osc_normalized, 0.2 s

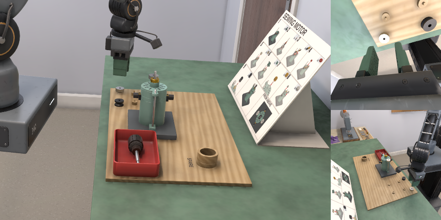R 337 319 883, -1 -1 -100, -3 -100 1, 36. Base. Camera 505 -1205 1409, -2 92 -39, 99 5 8

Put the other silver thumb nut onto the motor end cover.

[-0.009, 0.011, -0.081, -0.002, -0.007, 0.191, 0.24, 0.000, 0.000, 0.000]
